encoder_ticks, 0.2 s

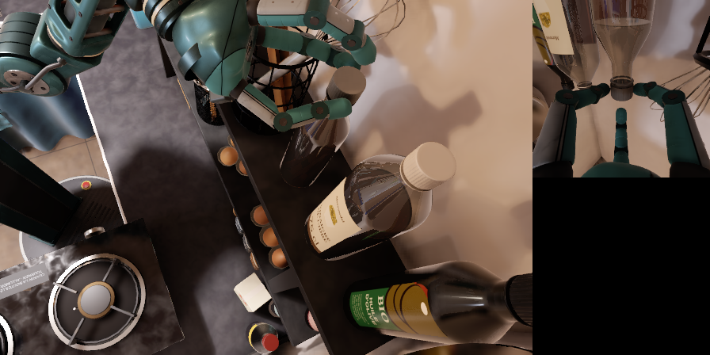R joints -18 98 51 -45 -87 -43, 791 122 837, 99 10 0, -9 86 50, 42, tips 0 -28 153, 25 14 153, -26 15 153. Torso joints 832. Camera 762 -108 1093, -2 38 -93, 93 35 13
1838,3160,2625,1533,1061,1559,42,0,-28,153,25,14,153,-26,15,153,832

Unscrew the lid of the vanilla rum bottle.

1838,3160,2625,1533,1061,1559,38,0,-27,152,23,13,152,-24,14,152,832
